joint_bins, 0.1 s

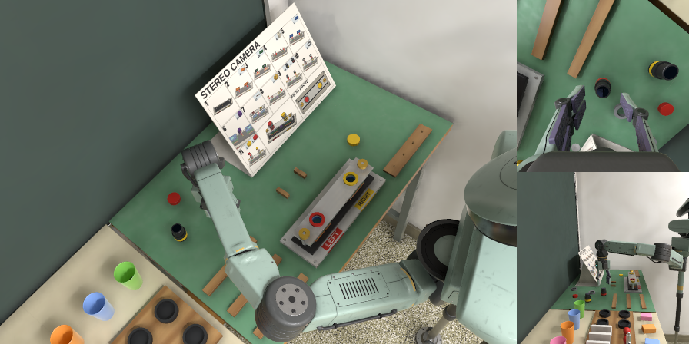R joints -49 110 87 92 69 93 32, 756 4 917, 0 0 -100, 97 23 0, 58. Torso joints 589. Base. Camera 323 447 2007, 30 -45 -84, -91 -40 -11

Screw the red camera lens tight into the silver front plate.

128 127 129 129 129 127 128 124 128 128 128 128
